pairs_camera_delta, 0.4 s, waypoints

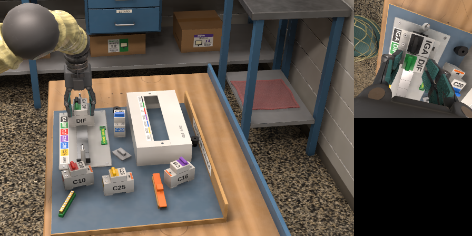R -306 -31 1758, -3 83 55, 98 -7 16, 57. Camera 1050, 4 -83 -55

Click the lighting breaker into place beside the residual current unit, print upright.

position x=+2 y=-19 z=-20 rotation rx=-0.6 ry=-0.4 rz=+0.1
